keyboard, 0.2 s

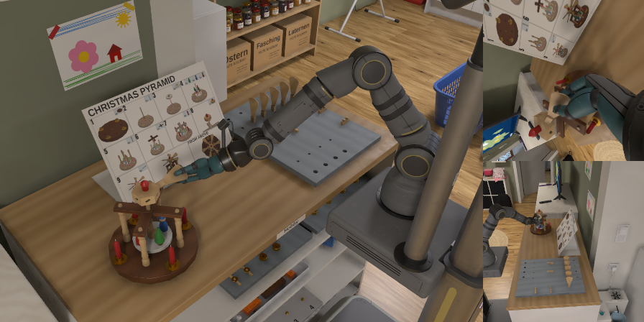R -149 779 904, -87 -11 -47, -30 89 35, 3, tips 13 30 105, 20 45 106, 5 46 106. Base. Camera 971, 1 63 78, 100 -1 0

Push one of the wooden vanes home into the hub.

> d13 f2 w17 z18 thumb 0 -11 0 index 0 12 1 middle 0 10 0
